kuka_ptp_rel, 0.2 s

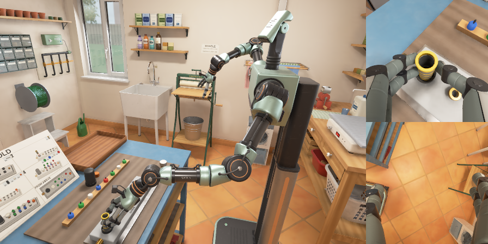R joints 1 119 137 -95 60 -58, 433 -368 364, 41 -15 -90, 32 -90 29, 126, tips 0 -75 146, 12 74 147, -12 74 147. L joints 20 36 66 14 -45 115, 637 608 97, 63 39 -67, 52 -86 -2, 21, tips 0 19 145, 12 -19 147, -12 -19 147. Torso joints 828. Base. Camera 249 1117 745, 19 -90 -39, -97 -22 3

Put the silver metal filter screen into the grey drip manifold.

R: PTP_REL {A1 0.05, A2 -0.12, A3 0.01, A4 -0.04, A5 0.11, A6 -0.03}
L: GRIP(24.9)
L: SET_thumb({thumb_x 0.0, thumb_y 4.0, thumb_z 0.6})
L: SET_index({index_x 0.0, index_y -3.8, index_z 0.6})
L: SET_middle({middle_x 0.0, middle_y -3.8, middle_z 0.5})
